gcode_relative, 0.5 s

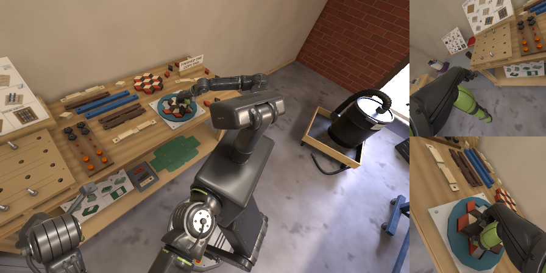R 464 -348 76, 0 0 -100, 97 23 0, 17, tips 15 24 124, 15 68 125, 7 45 63, -11 42 56, -22 42 51. L 332 428 284, 1 1 -100, -97 -26 -1, 96, tips 15 12 123, 21 -106 124, 4 -106 125, -13 -107 122, -28 -104 102. Base. Camera 11 356 889, 22 -58 -79, -85 -51 14

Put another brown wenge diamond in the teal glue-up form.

T1 G91 G1 X-0.1 Y1.1 Z-4.2 A-0.9 B0.8 C0.7 S2.3
